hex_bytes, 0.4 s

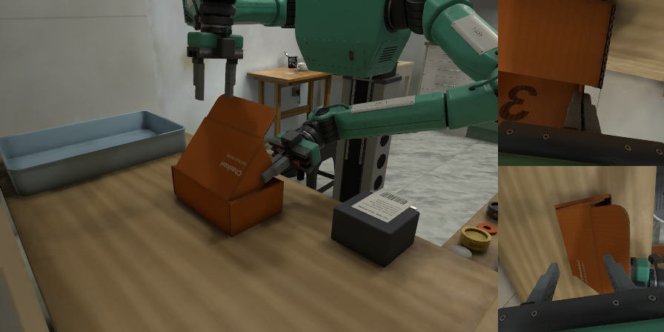R -77 156 734, -8 99 -7, 76 10 65, 66. L 27 316 653, -72 32 -61, 65 3 -76, 2. Base. Camera 423, -1 41 91, 100 2 0

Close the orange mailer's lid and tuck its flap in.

76C8EF9797FF80E80057A7FD7F77FD800800800FFF800800800
